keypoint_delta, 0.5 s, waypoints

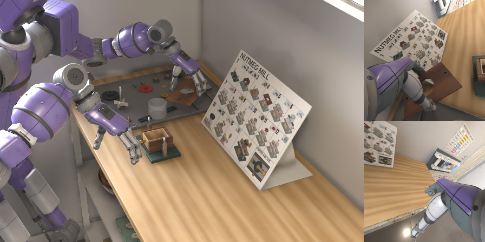R -170 856 1207, 0 100 0, 93 0 -36, 96, tips 15 -12 123, 21 106 124, 4 106 125, -13 107 122. L 15 989 1764, 1 100 0, -91 1 42, 87, tips 15 4 125, 23 -98 126, 6 -98 125, -10 -43 55. Base. Camera 1120, 0 54 84, 100 0 0

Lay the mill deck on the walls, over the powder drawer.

R500500500 L435511393506500441495500556t499482501i499509502m500509500r500500500 B500500500
